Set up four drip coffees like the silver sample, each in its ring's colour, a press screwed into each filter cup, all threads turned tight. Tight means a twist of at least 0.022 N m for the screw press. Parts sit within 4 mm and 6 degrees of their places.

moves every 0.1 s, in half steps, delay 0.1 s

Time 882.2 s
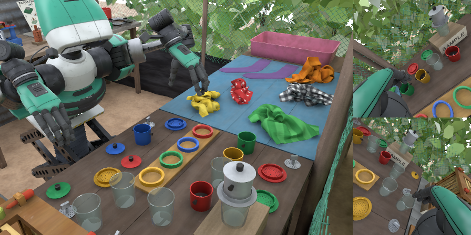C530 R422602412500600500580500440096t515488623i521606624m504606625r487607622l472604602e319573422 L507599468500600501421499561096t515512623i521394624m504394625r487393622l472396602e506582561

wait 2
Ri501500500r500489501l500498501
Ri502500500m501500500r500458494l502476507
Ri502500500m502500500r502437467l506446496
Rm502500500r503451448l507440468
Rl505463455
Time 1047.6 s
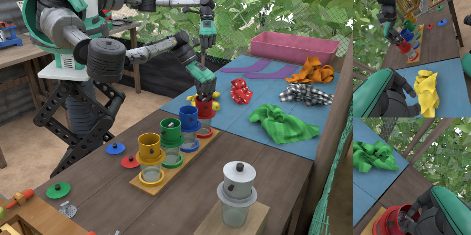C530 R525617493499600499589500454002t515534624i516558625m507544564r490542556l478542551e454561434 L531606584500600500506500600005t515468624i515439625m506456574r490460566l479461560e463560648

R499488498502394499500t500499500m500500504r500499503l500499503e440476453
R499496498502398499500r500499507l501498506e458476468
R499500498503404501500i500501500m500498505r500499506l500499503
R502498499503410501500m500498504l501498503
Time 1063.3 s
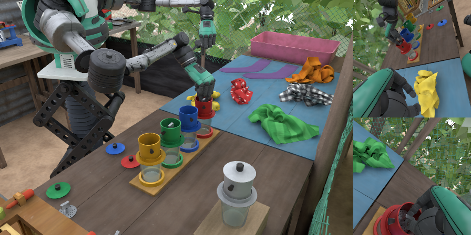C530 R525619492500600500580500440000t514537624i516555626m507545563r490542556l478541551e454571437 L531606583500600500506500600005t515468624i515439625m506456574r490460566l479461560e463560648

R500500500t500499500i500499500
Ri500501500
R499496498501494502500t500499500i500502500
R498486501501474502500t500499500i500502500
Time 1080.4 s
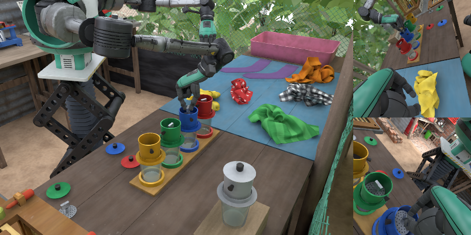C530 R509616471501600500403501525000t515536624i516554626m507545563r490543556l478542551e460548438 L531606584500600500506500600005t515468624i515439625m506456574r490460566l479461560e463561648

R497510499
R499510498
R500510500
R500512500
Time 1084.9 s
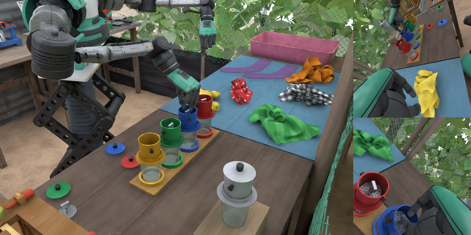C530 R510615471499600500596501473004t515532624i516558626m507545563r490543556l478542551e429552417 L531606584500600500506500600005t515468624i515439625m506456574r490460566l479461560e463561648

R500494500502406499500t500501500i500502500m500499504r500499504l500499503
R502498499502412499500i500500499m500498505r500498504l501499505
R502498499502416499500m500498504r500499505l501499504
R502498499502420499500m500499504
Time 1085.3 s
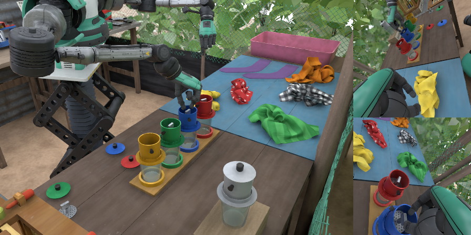C530 R509614471499600499591502540004t515533624i516561625m507543569r490540561l478540556e419550415 L531606584500600500506500600005t515468624i515439625m506456574r490460566l479461560e463561648

R502498499502418499500e524494503
R500500500503414501500m499501502r500500502l500500501
R500498500501410502500
R499500503501402502500m500501502
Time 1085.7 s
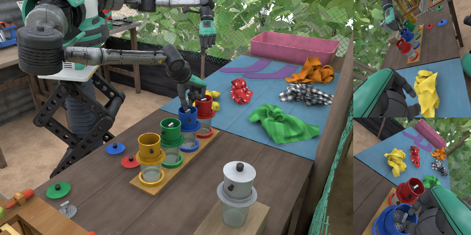C530 R510614470499600499551501586004t515533624i515561625m506543573r490540566l478539559e423549415 L531606583500600500506500600005t515468624i515439625m506456574r490460566l479461560e463561648

R499498503500392500500
R499500503500386500500
R499500503501388502500
R498500501501396502500e581504550
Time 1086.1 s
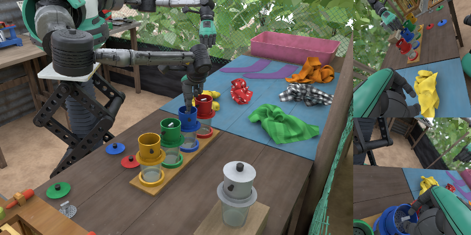C530 R510614471500600500474500597004t515533624i515561625m507544574r490540566l478539559e439552422 L531606583500600500506500600005t515468624i515439625m506456574r490460566l479461560e463561648

R498502501498408501500
R498510501498434501500
R497520499498462501500t500503500i500498500
R498522497498482501500t500505500i501496500
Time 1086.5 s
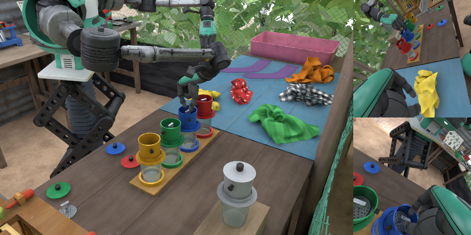C530 R509615471499600501426499567004t515533624i515561625m507544574r490540566l478539559e453554431 L531606584500600500506500600005t515468624i515439625m506456574r490460566l479461560e463561648

R499518498t500505500
R500510500t500505500i501496500
Rt500501499i500499500
Rt500505498i500496498m500500499r500500499
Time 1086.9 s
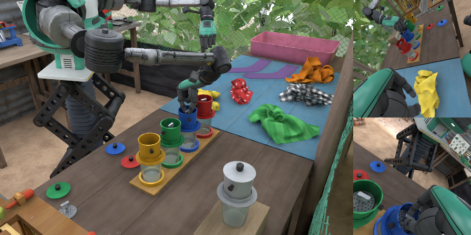C530 R509618471499600500422499563000t515537625i516558626m507544574r490540566l478539559e455555433 L531606583500600500506500600005t515468624i515439625m506456574r490460566l479461560e463561648

Rt501509497i501491497m500500497r500500497l501500498
R499500498499506498500t501512496i502489496
R499500498499528498500m500500497r500500497l501500497
R500502500500556500500t501512496m500500497r500500497
R498504501500580500500m500500497r500500497l501500498
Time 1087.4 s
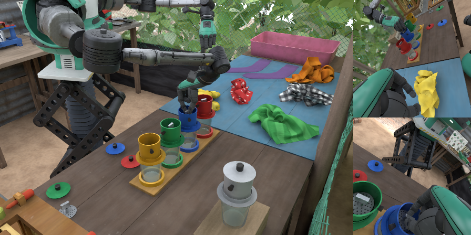C530 R509618471500600499428500570000t515538624i517556625m507544571r490540563l479539557e453555431 L531606584500600500506500600005t515468624i515439625m506456574r490460566l479461560e463561648

R497502499499596498500m500500497r500500497l500500498
R499502498499602498500
R499502498502604499500m500500497r500501497l500500498
R499502498502604499500
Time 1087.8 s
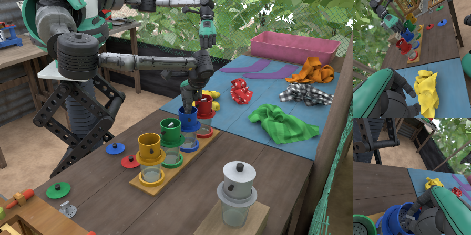C530 R509619471499600498486502599000t514538624i517556625m507544568r490539560l479540554e439555422 L531606583500600500506500600005t515468624i515439625m506456574r490460566l479461560e463561648

R500502500501602497500t503511496m500500497r500501498l500501498
R500502500499602498500
R498502501499602498500
R498504501498600497500m500501498r500501499l500501499
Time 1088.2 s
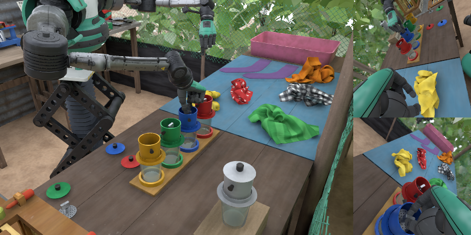C530 R509619471499600499558502581000t515538624i517556625m507544564r490541557l478540552e424552416 L531606584500600500506500600005t515468624i515439625m506456574r490460566l479461560e463561648

R499504503499600498500
R499504503502604499500
R501504502501604497500r499502499
R504502502499604498500
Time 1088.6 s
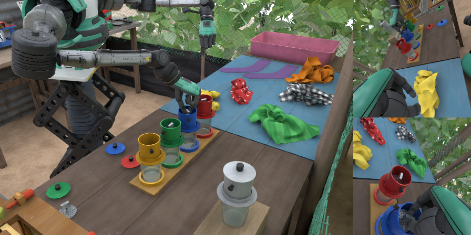C530 R509619471498600500598502519000t515538624i517556625m507545562r490541556l478541551e420551415 L531606584500600500506500600005t515468624i515439625m506456574r490460566l479461560e463561648

R503504501497604499500
R503504501497604499500
R501502502497578499500
R500502500496536501500
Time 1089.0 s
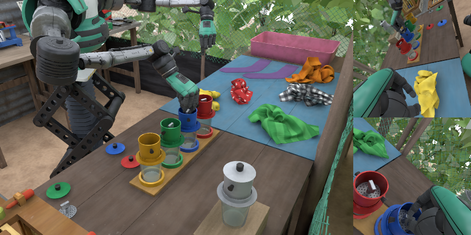C530 R510619471500600501584501446000t515538624i517556625m507545562r490543556l478541551e432557419 L531606584500600500506500600005t515468624i515439625m506456574r490460566l479461560e463561648

hold
R499502498498502501500
hold
Rt503511497
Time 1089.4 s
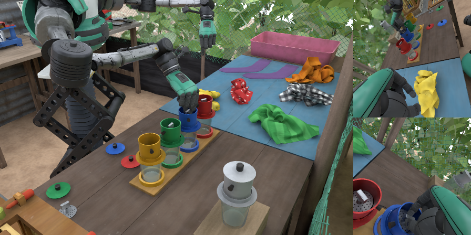C530 R510619471500600500574500433000t515538624i517556625m507545562r490543556l478541551e437559422 L531606584500600500506500600005t515468624i515439625m506456574r490460566l479461560e463561648

Rt501505499i500495499
Rt500500499i500501500
R498500501501498502500t500499500
R498498501t500498500i500502500
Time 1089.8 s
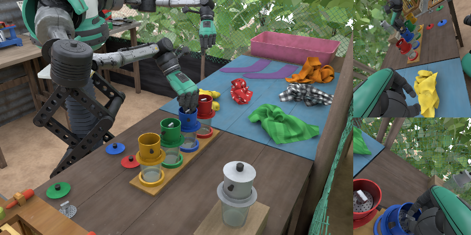C530 R510619471500600500574500433000t515537624i517557625m507545562r490543556l478541551e437559422 L531606584500600500506500600005t515468624i515439625m506456574r490460566l479461560e463561648

R500490500500484500500
R500480500500458500500
R499476498501428502500
R499480498501402502500t500498500m500500502r500499502l501499502
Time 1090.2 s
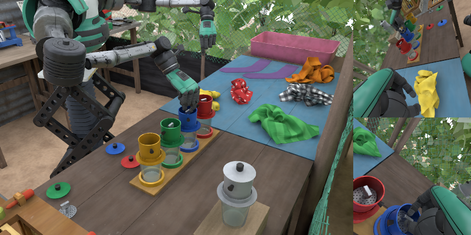C530 R510616471499600500587501450001t515536624i517559625m507545562r490543556l478541551e433558420 L531606584500600500506500600005t515468624i515439625m506456574r490460566l479461560e463561648

R499486498502396499500i499501500m500499507r500498506l500499503
R501492497502404499500m500499505r500499505l501497504
R501498497502412499500i499501500m500497505l501499505
R502498499503416498500m500498504r500500502
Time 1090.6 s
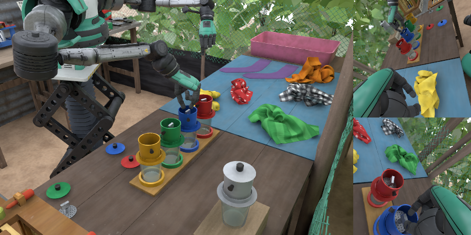C530 R509614471498600499598502520003t515534624i516560625m507544568r490541561l478539555e420552415 L531606583500600500506500600005t515468624i515439625m506456574r490460566l479461560e463561648

R502498499502418499500r500500502l500501503
R502498499502418499500m499500502r500500502l500500502
R502500499503414501500m499501502r500500502e536504507
R500500500501410502500t500499500r500500502
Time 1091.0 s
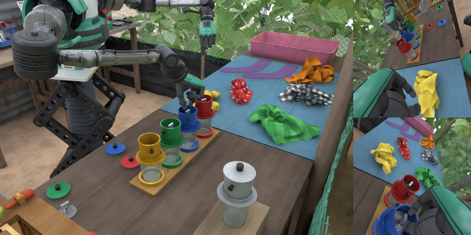C530 R509614471499600499568501573002t515534624i516560625m506542572r490541564l478539559e420551415 L531606583500600500506500600005t515468624i515439625m506456574r490460566l479461560e463561648

R501498502500402500500
R499502503501392502500m500501502r500499501
R499500503503384501500
R498500501501382502500r500499501e595514550
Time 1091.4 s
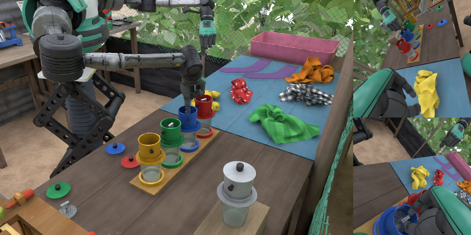C530 R509614471499600500500500600004t515533624i516560625m506543574r490541565l478539559e433555419 L531606583500600500506500600005t515468624i515439625m506456574r490460566l479461560e463561648

R500500500500388500500
R500500500500398500500
R498506501498420501500
R500514500497448502500
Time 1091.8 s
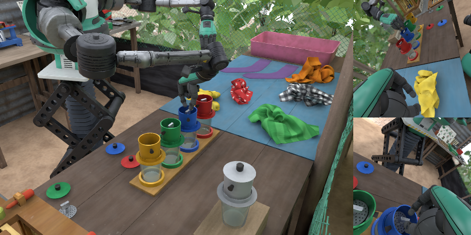C530 R510614471500600501429499571004t515533624i516560625m506543575r490540566l478539559e450557430 L531606584500600500506500600005t515468624i515439625m506456574r490460566l479461560e463561648

R499520498498472501500t501504500i501495500
R499522498
R497514499t500504500i500495500
R500506500497500499500i500499500
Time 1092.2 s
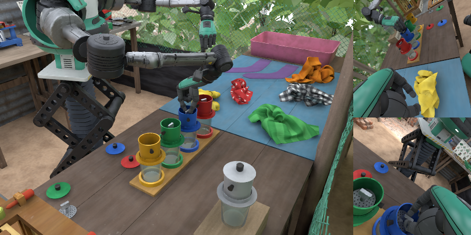C530 R509618471499600501418499557000t515536624i516557626m506543575r490540566l478539559e455559434 L531606584500600500506500600005t515468624i515439625m506456574r490460566l479461560e463561648

Rt500503499i500495498m500500499
R500500500t501508497i502491496m500500497r500500497l501500498
Rt501511496i502488495
Rm500500497r500500497l501500497
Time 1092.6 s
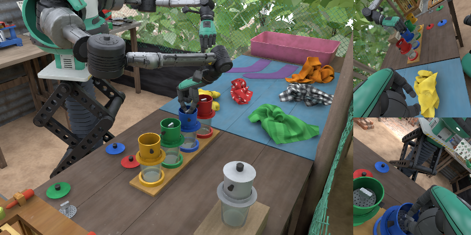C530 R510619471499600499418500557000t515536624i516555625m506544573r490540564l479539558e455559434 L531606584500600500506500600005t515468624i515439625m506456574r490460566l479461560e463561648

Rm500500497r500500497
R500498500500502500500m500500497l501500498
R500500500500530500500m500500497r500500497l500500498
R500502500500566500500
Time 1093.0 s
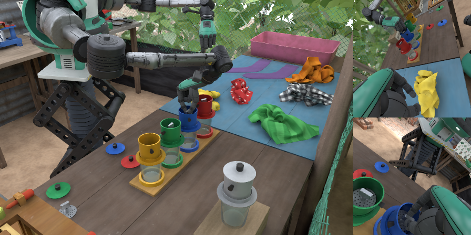C530 R510618471499600499419500559000t515537624i516555625m506544569r490540561l479539555e455559434 L531606584500600500506500600005t515468624i515439625m506456574r490460566l479461560e463561648

R499502498500590500500m500500497r500501497l500500498
R499504498499598498500
R499504498499602498500t503511497i502490497m500500497r500501498l500501498
R502502499499604498500
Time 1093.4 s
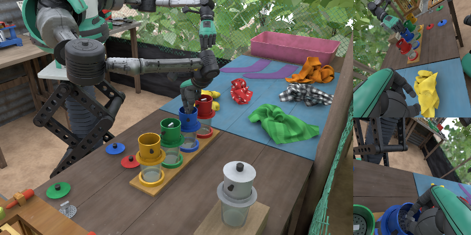C530 R510619471499600499472501596000t514537624i516555625m506544566r490541558l479539553e444560426 L531606583500600500506500600005t515468624i515439625m506456574r490460566l479461560e463561648

R501504497502604499500m500500497r500501498
R499504498502604499500
R499504498499604498500m500501498r500501499l500501499
R499504498499602498500
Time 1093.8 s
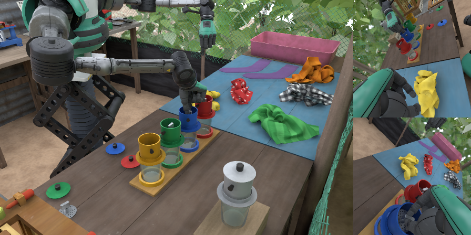C530 R510619471499600499547501588000t515537624i517555625m506544563r490542556l478540552e428556417 L531606584500600500506500600005t515468624i515439625m506456574r490460566l479461560e463561648

R497504499499602498500
R498504501500602500500r499501499
R498504501499602498500
R500504500499604498500
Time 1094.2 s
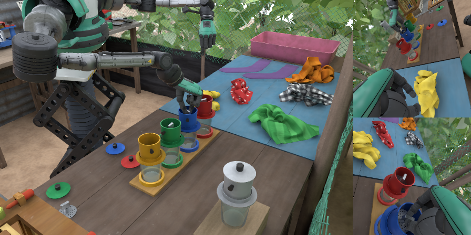C530 R510619471498600500595502532000t515537624i517555625m506545562r490542556l478541551e419553415 L531606584500600500506500600005t515468624i515439625m506456574r490460566l479461560e463561648

R501504502499604498500
R501504502499604498500
R500504500497604499500
R500504500497584499500
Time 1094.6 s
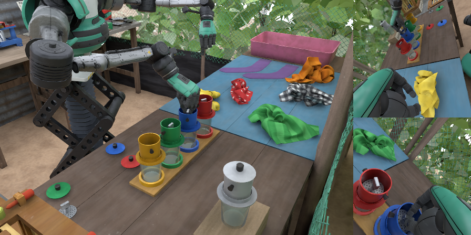C530 R510619471499600501591501458000t515537624i517555625m506545562r490543556l478541551e427558417 L531606584500600500506500600005t515468624i515439625m506456574r490460566l479461560e463561648

R500504500497544499500
R499504498498514501500
hold
hold
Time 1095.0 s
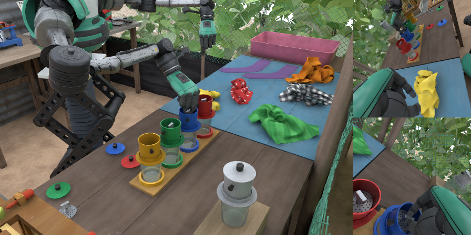C530 R510619470500600501575500434000t515537624i517555625m506545562r490543556l478541551e435563422 L531606584500600500506500600005t515468624i515439625m506456574r490460566l479461560e463561648

R500502500498500501500t502506498i500494498
Rt500501500i500499500
R500500500498500501500t500499500i500501500
R498496501498496501500t500499500i500502500
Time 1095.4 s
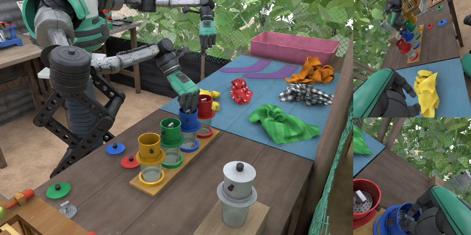C530 R510619470500600500575500433000t515536624i517556626m506545562r490543556l478541551e435563422 L531606584500600500506500600005t515468624i515439625m506456574r490460566l479461560e463561648

R500488500498474501500t500498500i500502500
R500478500500446500500t500498500i500502500
R499476498501416502500
R497482499503396501500i499502500m500500502r500498503l501498502
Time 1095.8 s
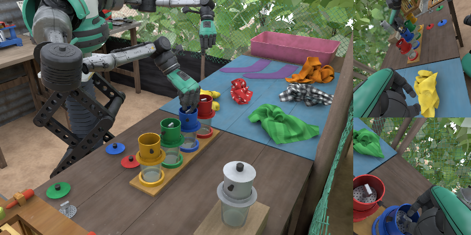C530 R510616471499600499590501456003t515534624i517558626m506545562r490543556l478541551e431561419 L531606584500600500506500600005t515468624i515439625m506456574r490460566l479461560e463561648

R497490499502396499500i499502500m500499507r500498506l501498505
R500496500502406499500m500499505r500499504l501498505
R502498499503412501500m500499507r500501505
R503498498503414501500m500500505r500500505l500500502
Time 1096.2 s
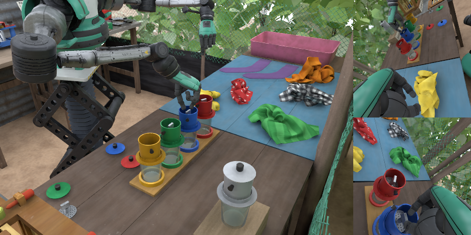C530 R509614471499600498596502528004t515533624i516560626m506544568r490541561l479539556e419553415 L531606583500600500506500600005t515468624i515439625m506456574r490460566l479461560e463561648

R502498499502416499500m500500505l500500502
R500498500503414501500
R500500500501408502500m500500502l501500502e545512511
R501500502503402501500
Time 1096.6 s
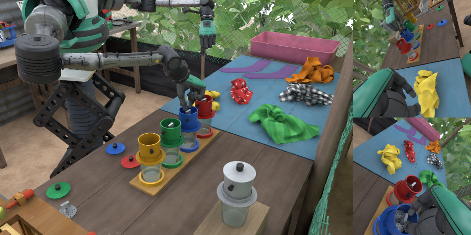C530 R510614470499600499561502580004t515533624i516560626m506544574r490541565l478539558e421554415 L531606583500600500506500600005t515468624i515439625m506456574r490460566l479461560e463561648

R501500502503392501500
R499500503501384502500
R499498503501382502500
R499500503501384502500e592514557
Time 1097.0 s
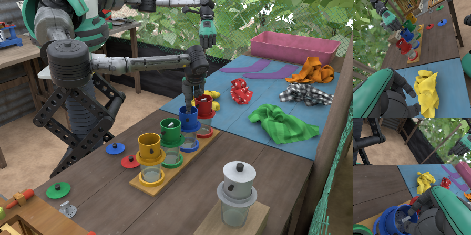C530 R510614471500600499484501599004t515533624i516560626m506544574r490541566l479539559e436559421 L531606583500600500506500600005t515468624i515439625m506456574r490460566l479461560e463561648

R498500501498394501500
R498502501498408501500
R498512501498436501500
R499520498498462501500t500503500i500496500
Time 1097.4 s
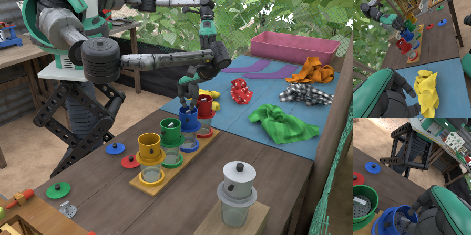C530 R510614471500600501423499563004t515533624i516560626m506544574r490541566l479539559e452561432 L531606584500600500506500600005t515468624i515439625m506456574r490460566l479461560e463561648

R498522497t500505500i500495500
R499518498497494499500t500505500i500494500
Rt501505500i501495500
Rt501504499i501495498m500500499
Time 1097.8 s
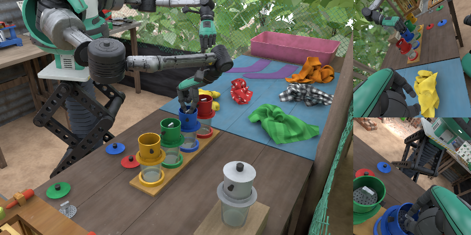C530 R510618471500600500416500554000t515536625i516557626m506544574r490541566l479539559e455563435 L531606583500600500506500600005t515468624i515439625m506456574r490460566l479461560e463561648

Rt501508497i502490496m500500497r500500498l500501498
Rt501512495i502487494r500500497l501500497
Ri502488495m500500497l501500497
Rt501513496i502487496m500500497r500500497l501500498
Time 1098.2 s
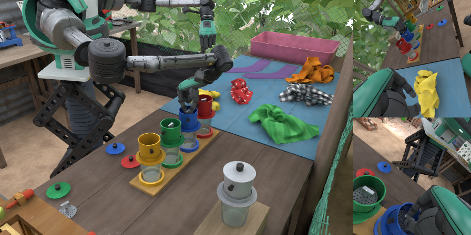C530 R510619471500600499416500554000t515537624i516555625m506544572r490541563l479539557e455563435 L531606584500600500506500600005t515468624i515439625m506456574r490460566l479461560e463561648

Rm500500497r500500497l500500498
Rm500500497l500500498
R500500500500524500500t502513496i502487495m500500497r500500497l500501498
R500502500500562500500
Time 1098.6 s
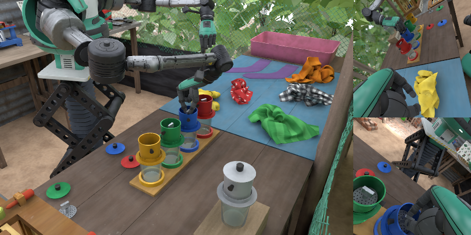C530 R510619471500600499417500555000t514537624i516555626m506544568r490540560l479539554e455563435 L531606584500600500506500600005t515468624i515439625m506456574r490460566l479461560e463561648

R499504498500590500500i502488495m500500497r500501497l500501498
R499504498499602498500
R501502497499604498500
R501502497501604497500m500501498r500501499l500501499
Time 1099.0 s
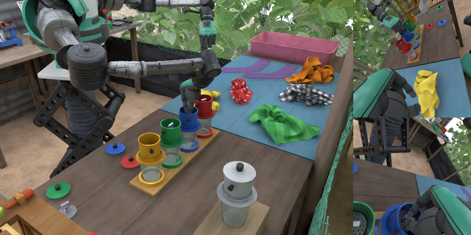C530 R510619471499600498468501595000t514537624i516555626m507544565r490541557l478541552e445563427 L531606584500600500506500600005t515468624i515439625m506456574r490460566l479461560e463561648

R501504497501602497500
R499502498501602497500
R499502498499604498500t503513496r500501499
R499504498499604498500
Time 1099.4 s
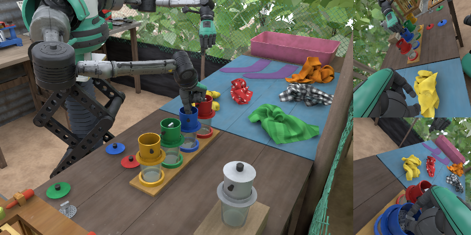C530 R510619471499600498542502591000t514537624i516555626m507545563r490542557l478541551e428559418 L531606584500600500506500600005t515468624i515439625m506456574r490460566l479461560e463561648

R498504501501602497500
R498504501501600497500
R498504501501602497500
R498504501499604498500
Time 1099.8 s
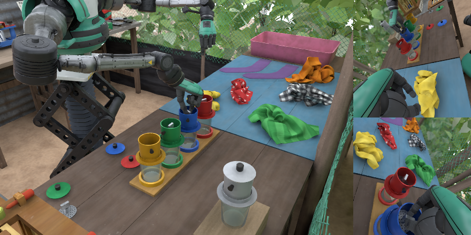C530 R510619470499600499593502537000t514537624i516555626m507545563r490543556l478541551e419555415 L531606584500600500506500600005t515468624i515439625m506456574r490460566l479461560e463561648

R500504500499604498500
R501504502499604498500
R500504500497604499500
R500504500497594499500
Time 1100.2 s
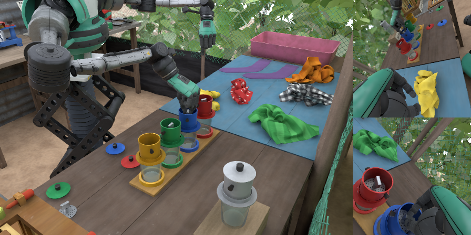C530 R510619471499600501593501462000t514537624i516555626m507545563r490543556l478541551e425561417 L531606584500600500506500600005t515468624i515439625m506456574r490460566l479461560e463561648

R500502500497556499500t504513496
R500502500497520499500
hold
R497504499
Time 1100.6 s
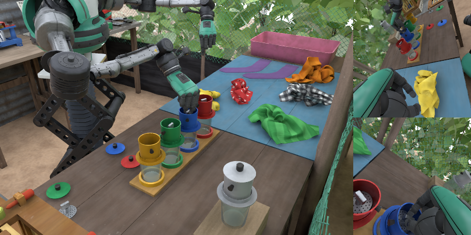C530 R510619470500600500574500433000t514537624i516555626m507545563r490543556l478541551e434568423 L531606584500600500506500600005t515468624i515439625m506456574r490460566l479461560e463561648

R498504501499500503500t502509497i501492497
R500502500t500503499i500498499
R500500500t500499500i500501500
Rt500498500i500501500
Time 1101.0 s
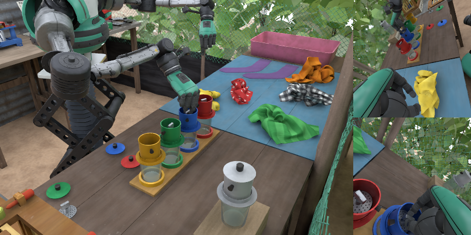C530 R510619470499600500574500433000t514537624i516556626m507545563r490543556l478541551e434568423 L531606584500600500506500600005t515468624i515439625m506456574r490460566l479461560e463561648

R500494500500494500500i500501500
R500484500500472500500t501498500i500502500
R500476500501444502500t500497500i499503500
R497478499501414502500
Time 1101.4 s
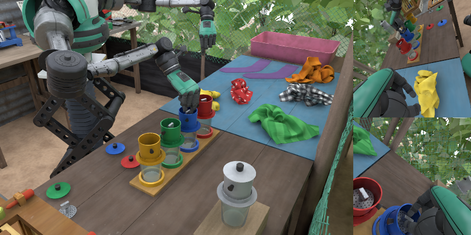C530 R510617471499600499583500444002t514534624i516558626m507545563r490543556l478541551e433566422 L531606584500600500506500600005t515468624i515439625m506456574r490460566l479461560e463561648

R497484499503396501500t500499500i499502500m500501503r500499504l500499503
R497490499503396501500m500498507
R501496497502404499500t501501500i500501500m500499504r500497504l501497504
R502498499503410498500m500499506r500499505l501499504
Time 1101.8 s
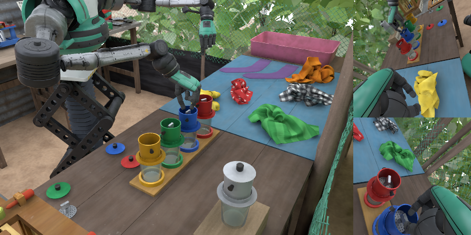C530 R509614471498600499599502513004t514532624i515560626m507544568r490542560l478540554e420556416 L531606583500600500506500600005t515468624i515439625m506456574r490460566l479461560e463561648

R502498499504414499500m500500505r500499505l501499504
R502498499503414501500m500500505r500501503
R500498500503410501500r500500502l500500502
R500500500503406501500e548522514
